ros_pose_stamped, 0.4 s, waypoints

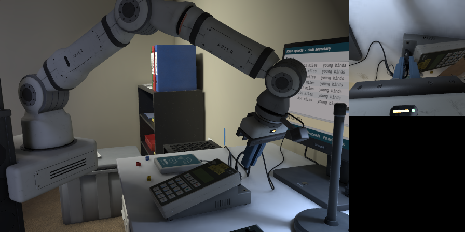R 168 -600 114, 20 37 -91, -88 48 1, 10. Camera -504 -784 351, 85 50 -18, 50 -87 -2
pose: {position: {x: 0.1676, y: -0.5995, z: 0.1140}, orientation: {x: -0.498, y: 0.840, z: 0.113, w: 0.184}}
gripper: {position: 0.0097}

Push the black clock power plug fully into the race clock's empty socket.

pose: {position: {x: 0.1641, y: -0.5994, z: 0.0993}, orientation: {x: -0.497, y: 0.839, z: 0.115, w: 0.189}}
gripper: {position: 0.0000}
